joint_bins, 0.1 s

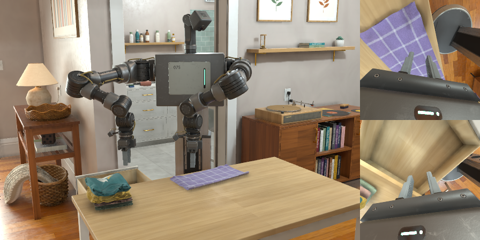R joints 85 45 -120 132 -66 -24 87, 341 -294 873, 0 0 -100, -100 9 0, 35. L joints 87 -3 -119 115 -64 -15 116, 340 28 868, 0 0 -100, -100 1 0, 32. Torso joints 806. Base. Camera 2062 140 1445, -97 -10 -21, -10 100 -1

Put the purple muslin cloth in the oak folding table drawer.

128 128 128 128 128 128 128 81 128 128 128 128 128 128 127 75 128 130 128 126
